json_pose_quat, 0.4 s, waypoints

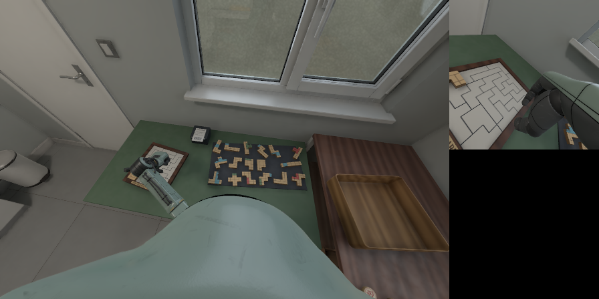R 481 437 142, 0 2 -100, 100 9 1, 19, tips 19 30 148, 20 83 150, 8 52 89, -14 48 80. Base. Camera 101 10 941, 57 7 -82, 13 -99 0
{"arm": {"position": [0.481, 0.437, 0.142], "rotation": [0.004, -0.676, -0.737, -0.008], "gripper": 0.019, "thumb": [0.019, 0.030, 0.148], "index": [0.020, 0.083, 0.150], "middle": [0.008, 0.052, 0.089], "ring": [-0.014, 0.048, 0.080]}, "base": [0.000, 0.000, 0.000]}

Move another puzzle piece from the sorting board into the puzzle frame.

{"arm": {"position": [0.488, 0.343, 0.111], "rotation": [-0.001, -0.836, -0.549, 0.000], "thumb": [0.019, 0.029, 0.148], "index": [0.019, 0.082, 0.150], "middle": [0.008, 0.053, 0.089], "ring": [-0.014, 0.048, 0.079]}}
